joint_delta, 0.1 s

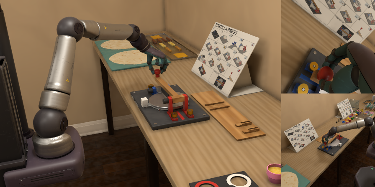R joints -56 38 -21 68 -16 48 51, 569 401 119, 1 0 -100, 100 1 1, 23, tips 15 27 124, 23 65 125, 7 65 124, -10 43 56, -22 42 51. Torso joints 580. Base. Camera 127 -1145 682, 20 90 -39, 97 -25 -7

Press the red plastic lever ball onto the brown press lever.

R498510499511499487507485t504538484i498481493m499483492r500500500l500500500
